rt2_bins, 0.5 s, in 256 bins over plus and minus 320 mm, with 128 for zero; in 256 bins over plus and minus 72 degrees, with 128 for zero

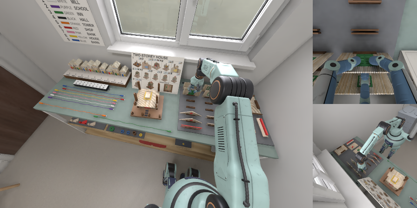R 654 47 818, 1 0 -100, 47 88 1, 21, tips 0 -19 147, 16 9 147, -16 9 146. Base. Camera 43 224 1478, 53 11 -84, 21 -98 0

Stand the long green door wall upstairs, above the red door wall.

0 128 128 128 128 128 128 250 128 132 128 124 126 128 131 126 128 128 128 128
